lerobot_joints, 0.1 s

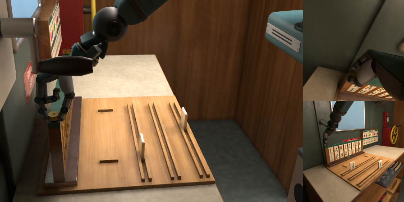R joints -98 69 58 11 31, -72 765 208, -32 10 -94, 29 96 1, 9, tips 12 28 124, 16 60 125, 6 44 65. Torso joints 866. Base. Camera -822 661 597, 89 -14 -43, -14 -99 3
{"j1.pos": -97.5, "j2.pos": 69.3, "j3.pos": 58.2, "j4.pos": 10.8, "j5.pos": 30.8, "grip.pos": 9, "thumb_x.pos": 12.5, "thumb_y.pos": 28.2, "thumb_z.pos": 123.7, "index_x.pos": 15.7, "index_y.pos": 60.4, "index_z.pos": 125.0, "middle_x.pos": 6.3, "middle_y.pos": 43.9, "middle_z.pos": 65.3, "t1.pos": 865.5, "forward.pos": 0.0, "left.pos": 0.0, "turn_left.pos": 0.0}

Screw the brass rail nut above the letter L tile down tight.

{"j1.pos": -96.8, "j2.pos": 67.7, "j3.pos": 63.3, "j4.pos": 4.8, "j5.pos": 38.7, "grip.pos": 0, "thumb_x.pos": 18.7, "thumb_y.pos": 48.1, "thumb_z.pos": 117.7, "index_x.pos": 18.8, "index_y.pos": 41.3, "index_z.pos": 117.5, "middle_x.pos": 6.2, "middle_y.pos": 43.9, "middle_z.pos": 64.2, "t1.pos": 865.5, "forward.pos": 0.0, "left.pos": 0.0, "turn_left.pos": 0.0}
